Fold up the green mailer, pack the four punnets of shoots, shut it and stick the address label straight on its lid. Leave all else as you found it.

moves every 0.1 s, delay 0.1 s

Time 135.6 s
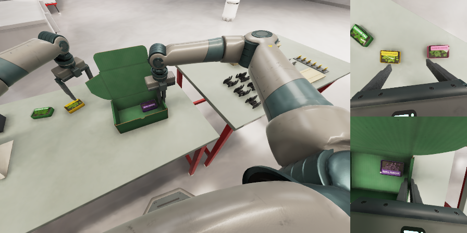C551 R477621375496599510592500539009e565545361 L368616390485598508545500589122e368547296

B539504479
B533504483
B526503487
B517502490
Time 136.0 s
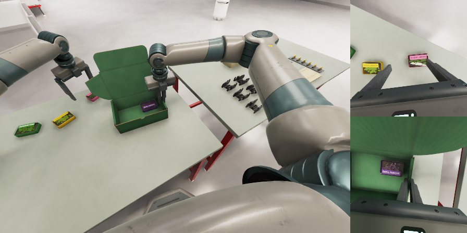C551 R477621375496599510592500539009e565545361 L368616390484598508545500589122e367547297

B508501495
hold
hold
hold
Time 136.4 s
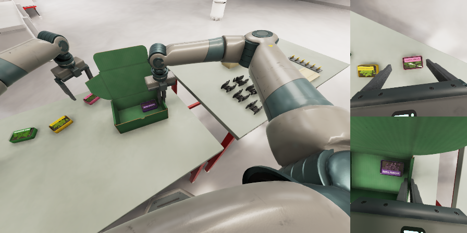C551 R477621375496599510592500539009e565545363 L368615390484598508545500589122e367547299

hold
hold
hold
hold
